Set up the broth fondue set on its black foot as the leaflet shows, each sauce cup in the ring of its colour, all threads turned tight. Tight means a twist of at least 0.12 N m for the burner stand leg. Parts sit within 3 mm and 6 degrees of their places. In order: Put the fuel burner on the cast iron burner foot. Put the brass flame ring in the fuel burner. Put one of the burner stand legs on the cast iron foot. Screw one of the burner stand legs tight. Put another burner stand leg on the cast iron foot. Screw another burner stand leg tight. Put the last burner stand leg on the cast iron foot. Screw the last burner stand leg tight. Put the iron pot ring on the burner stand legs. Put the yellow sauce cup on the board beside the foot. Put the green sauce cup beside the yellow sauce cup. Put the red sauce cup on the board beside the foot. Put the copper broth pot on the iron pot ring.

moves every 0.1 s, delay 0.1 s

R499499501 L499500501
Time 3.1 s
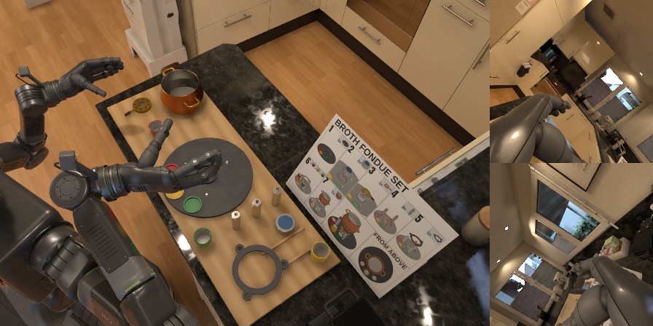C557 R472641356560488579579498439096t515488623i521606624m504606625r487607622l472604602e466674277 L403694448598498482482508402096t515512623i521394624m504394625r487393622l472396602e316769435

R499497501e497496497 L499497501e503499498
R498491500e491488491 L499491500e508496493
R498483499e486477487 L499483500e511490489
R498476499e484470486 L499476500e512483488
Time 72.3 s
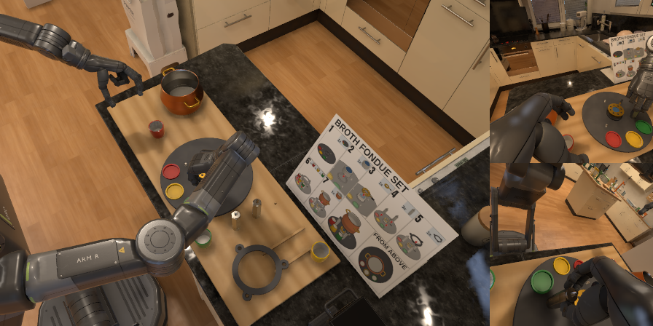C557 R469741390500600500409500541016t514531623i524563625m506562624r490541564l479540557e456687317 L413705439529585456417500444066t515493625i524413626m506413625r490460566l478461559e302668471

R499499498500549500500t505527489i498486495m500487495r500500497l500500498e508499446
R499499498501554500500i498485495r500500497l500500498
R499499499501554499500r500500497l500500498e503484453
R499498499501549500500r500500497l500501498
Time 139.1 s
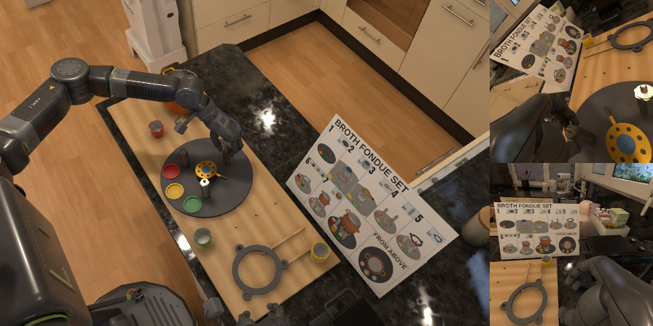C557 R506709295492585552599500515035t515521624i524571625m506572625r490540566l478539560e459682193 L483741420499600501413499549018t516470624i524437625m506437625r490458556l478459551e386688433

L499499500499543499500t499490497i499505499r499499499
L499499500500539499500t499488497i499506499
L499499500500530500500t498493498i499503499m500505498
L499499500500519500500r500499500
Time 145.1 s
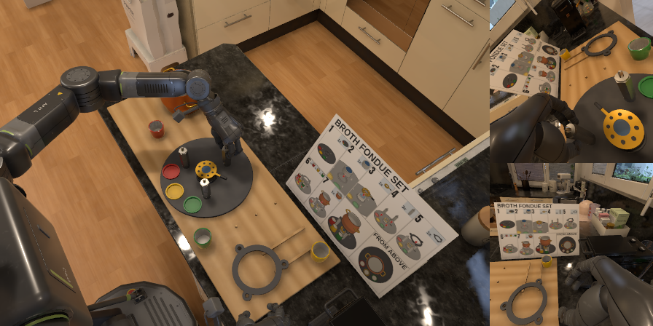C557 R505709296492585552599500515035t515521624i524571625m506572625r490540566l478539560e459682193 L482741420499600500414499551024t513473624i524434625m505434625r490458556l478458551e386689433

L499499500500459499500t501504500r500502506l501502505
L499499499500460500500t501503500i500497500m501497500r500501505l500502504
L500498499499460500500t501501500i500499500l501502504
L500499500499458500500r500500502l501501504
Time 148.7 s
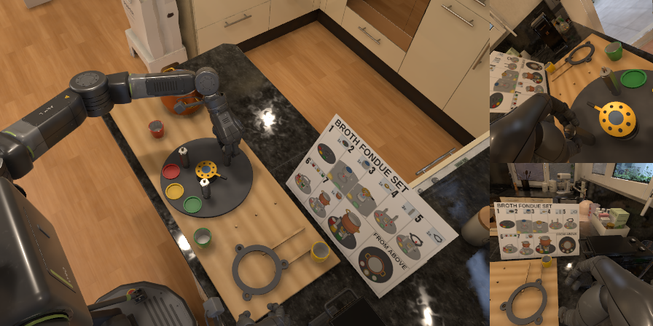C557 R506709296492585552599500515035t515521624i524571625m506572625r490540566l478539560e459682193 L482742420500600499449501586017t515470624i524438625m506437624r489457556l478458551e398691427

L499499500500509500500t499491497i499506498m500504498
Lt500492498i499504499m500503499
hold
hold
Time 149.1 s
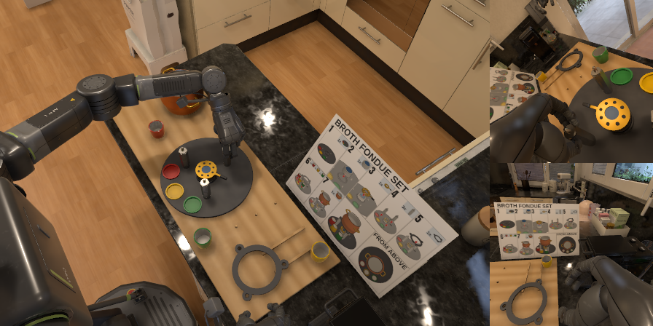C557 R506709296492585552599500515035t515521624i524571625m506572625r490540566l478539560e459682193 L482742420500600499456501590018t514470624i524438625m506437624r489457556l478458551e401690425

L499499501500495500500t500496499i500502499m500502499
L499499501500488500500t500501500i500501500m500501500
L499499501500478500500i500499500m500499500
L499499501500468500500t500502500i500498500m500498500e469498517
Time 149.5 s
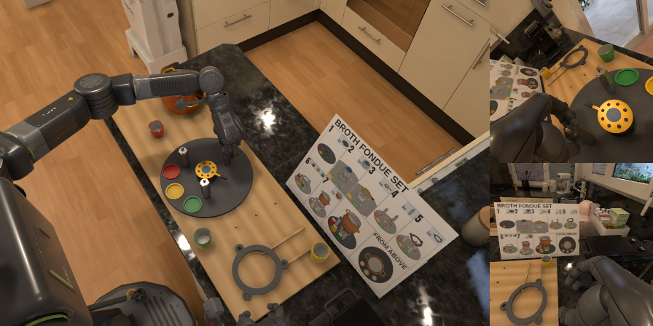C557 R506709295492585552599500515035t515521624i524571625m506572625r490540566l478539560e459682193 L483741420500600499443500582020t514472624i524437625m506436625r489457556l478458551e396691428

L498499501500461500500t500502500i500498500m500498500
L498499501500457500500t500503500i500497500m500497500
L499499501500458499500t500503500i499497500m500496500
L499499500500459499500i499497499
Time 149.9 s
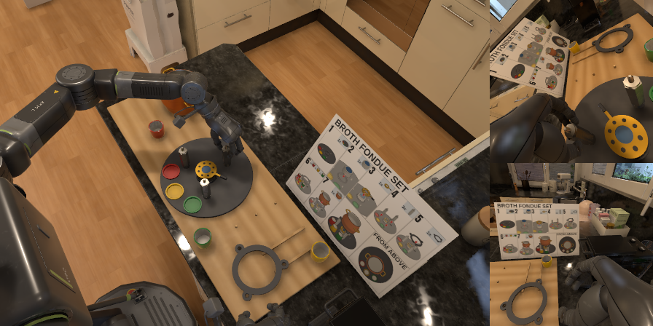C557 R505709296492585552599500515035t515521624i524571625m506572625r490540566l478539560e459682193 L482742420500600500407500538027t514474624i524434625m506432625r489457556l478458551e384688434

L499499499499460500500i500497500r500502502l500501502
L499499499499459500500t501501500r500501504l500501503
L500499500500459500500r500502507l501503504
L500499501500456500500t501501500i500499500l501501505
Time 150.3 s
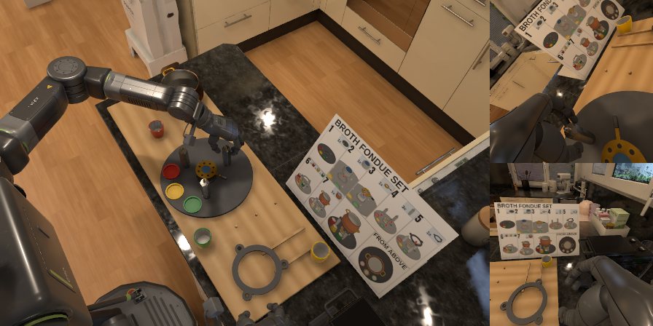C557 R505709296492585552599500515035t515521624i524571625m506572625r490540566l478539560e459682193 L482742420500600500402500482030t515476624i524431625m506430625r490458560l478460554e382685435

L500499501500452500500r500500504
L500499500500449500500r500500502l501500503
L500499500500448500500r500500502l500500502
L500499501500447500500e539503480
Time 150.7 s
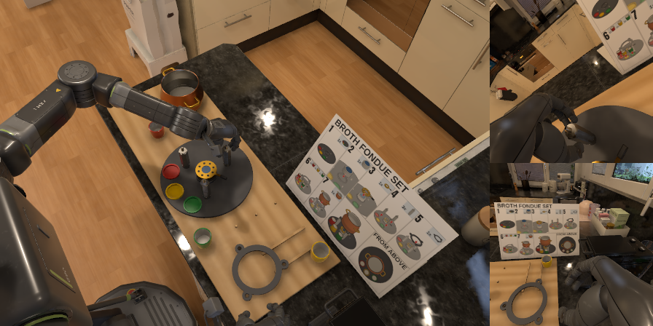C557 R505709296492585552599500515035t515521624i524571625m506572625r490540566l478539560e459682193 L482741420500600499435500424031t515476624i524430625m506430625r490459564l479461558e392687431

L499500501500448501500r500501502l500500501
L499499500500452501500t500495500i500504500m500504500l501500501
L498500500500458501500t500491500
L498500500500467501500t500496500i500504500m500504500e525501480
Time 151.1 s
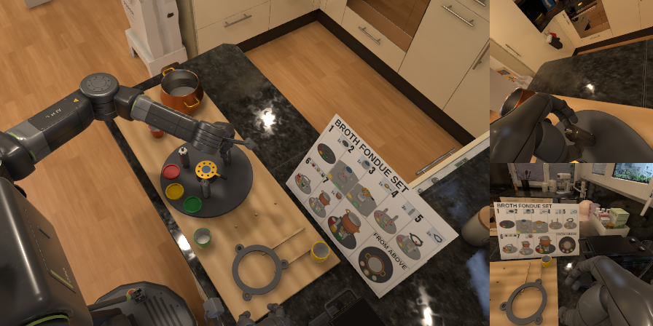C557 R506709295492585552599500515035t515521624i524571625m506572625r490540566l478539560e459682193 L483741420501600499497500400024t515472624i524433625m506433625r490460566l479461559e407689422

L498500500500478501500t500500501i500505500m500504500
L498499501500491501500t500503500m500504500
L498499501500503500500i500504500m500504500
L499499501500516500500t501494499i500501500m500501500
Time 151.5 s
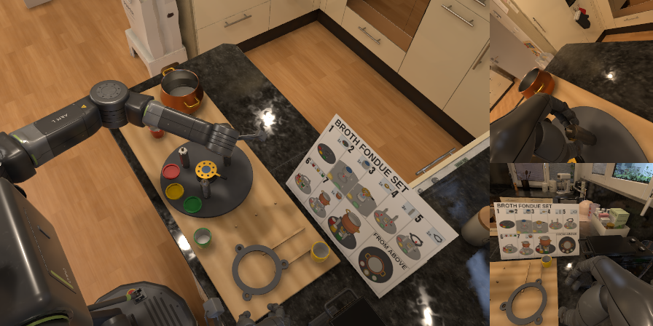C557 R506709296492585552599500515035t515521624i524571625m506572625r490540566l478539560e459682193 L482741420500600500514500401021t515473624i524437625m506437625r490460566l479461559e410689419

L499499500500528500500t501488498i499503499m500502499r500500497l500500498
L499500500500539500500t501486497i499504498m500503498
L499500501500546499500i499505498m500504498r500500497l501500497
L499499501499549499500t501487497i499508498m500506498r500500497l501499497e462493524
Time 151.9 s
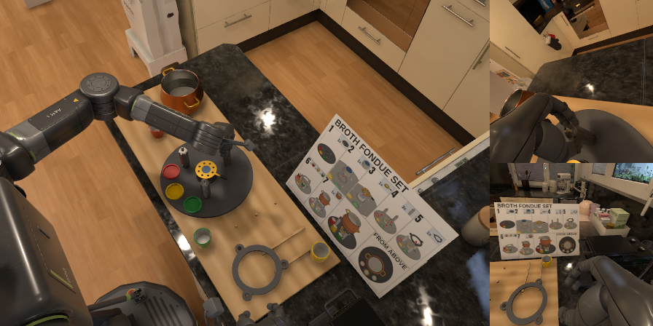C557 R505709295492585552599500515035t515521624i524571625m506572625r490540566l478539560e459682193 L482742420500600500465500406018t515470624i524437625m506438624r490460563l479461557e400688426

L499499501499551500500t501486496
L499499500500552500500r500500497l500500498
L499500500500551499500m499506498r500499497l500500498
L499500500499548499500l500500498e475495510
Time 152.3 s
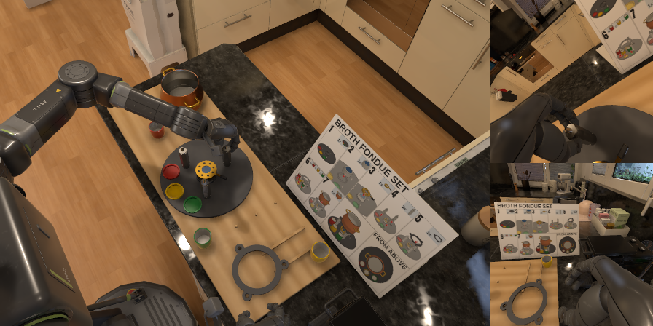C557 R506709296492585552599500515035t515521624i524571625m506572625r490540566l478539560e459682193 L482742420499600500412499453017t515469624i524437625m506438625r490460560l479460554e386686434

L499500500499543499500t501487496r500499497l500499498e486492506
L499499500499541499500
L499499500500540500500
L499499500500540500500t501489497r500499499l500499499
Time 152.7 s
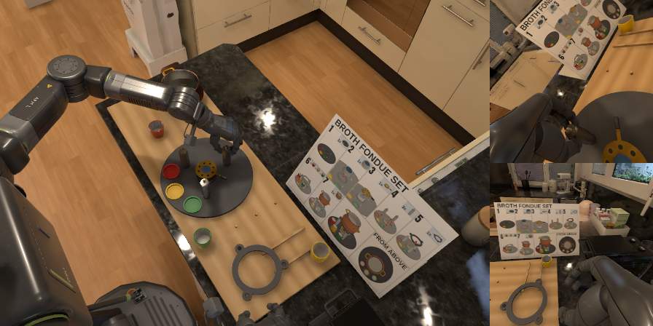C557 R506709296492585552599500515035t515521624i524571625m506572625r490540566l478539560e459682193 L483742420500600500400500510017t515469624i524437626m506438625r490459557l478459552e382684435

L499499500500541499500t501488496i499509497
L499499500500543499500r500499499l500499499
L498499500500544499500r500499499
L498499500500541500500
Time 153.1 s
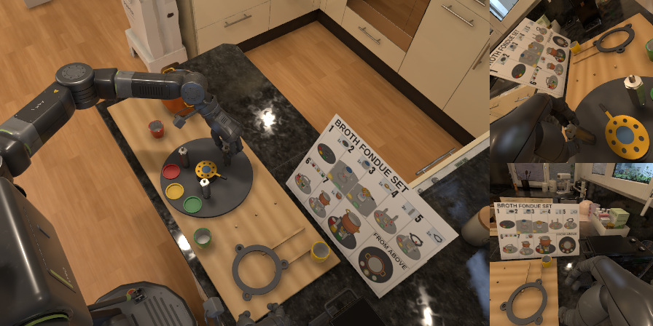C557 R506709296492585552599500515035t515521624i524571625m506572625r490540566l478539560e459682193 L483742420500600500423500563017t514469624i524437625m506438625r490458556l478458551e389690432

L498499500500537500500t501489497i498507498m500505498
L498499500500527500500t501492498i499506498m501504498
L498499500500517500500
L498499500500508500500
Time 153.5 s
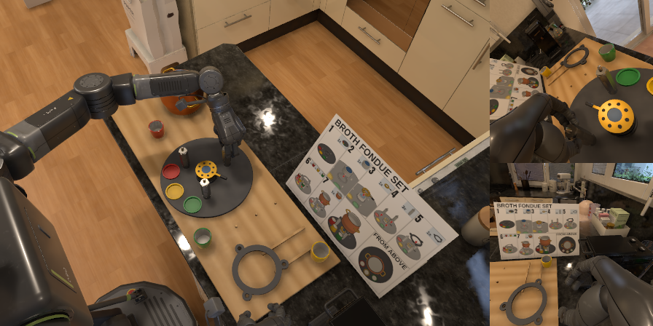C557 R506709296492585552599500515035t515521624i524571625m506572625r490540566l478539560e459682193 L483742420500600499453501588017t514470624i524437625m506438625r490457556l478458551e400691426

Lt501490498
Lt502488497
L498499500501500500500t502487497i498507498m499505498
hold
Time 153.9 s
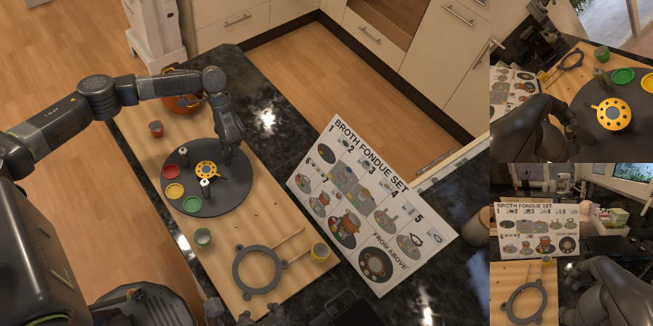C557 R506709296492585552599500515035t515521624i524571625m506572625r490540566l478539560e459682193 L483742420500600499456501590017t514470624i524438625m506438625r490457556l478458551e401690425

L498499500500497500500t501494499i499503499m500503499
L498499500500492500500t500501500i501500500m501500500
L498499500500482500500i501499500m501499500
L498499501500472500500t501502500i500498500m500498500e471498516
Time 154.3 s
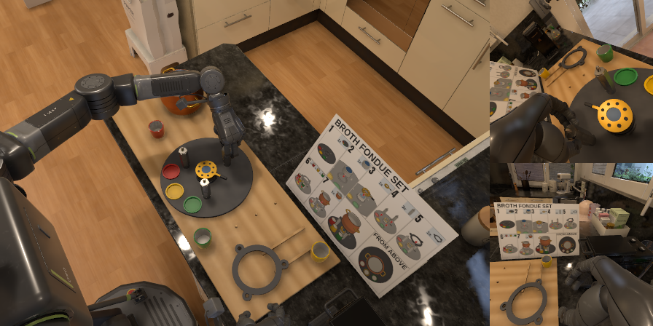C557 R506709295492585552599500515035t515521624i524571625m506572625r490540566l478539560e459682193 L483742420499600500445500584020t512472624i524437625m507437625r490457556l478458551e397691427

L498500501500464500500t501502500i500497500m500497500
L498499501500458500500t501503500i500496500m500497500
L499499500500456499500t501504500i500495500m500495500r500502503l500500502
L499498500500458499500t501503500r500502506l501502505
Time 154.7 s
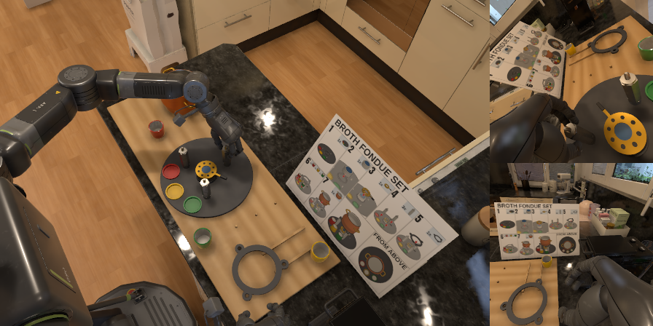C557 R505709296492585552599500515035t515521624i524571625m506572625r490540566l478539560e459682193 L482742420499600500409499542027t513475624i524432625m507433625r490458557l478458551e385688434

L499498499500461499500t501502500m500497500r500502506l501503505
L499499499500461500500t501501500r500500503l501502505
L500499500499460500500r500500502l500500503
L500499501499459500500r500500502l500500502
